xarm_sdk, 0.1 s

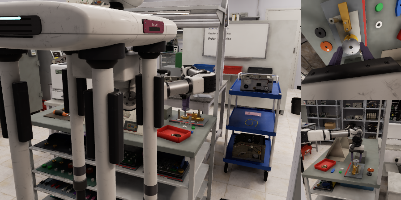R 811 -87 88, 0 -1 -100, -100 2 0, 53. Base. Camera -631 -476 514, 89 38 -25, 40 -92 1
arm.set_servo_cartesian([810.6, -87.0, 87.5, 180.0, -0.3, -91.1])
arm.set_gripper_position(410)
base.move(0.0, 0.0, 0.0)

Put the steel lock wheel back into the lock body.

arm.set_servo_cartesian([810.5, -85.6, 84.5, 180.1, -0.3, -91.2])
arm.set_gripper_position(333)
base.move(0.0, 0.2, 0.0)
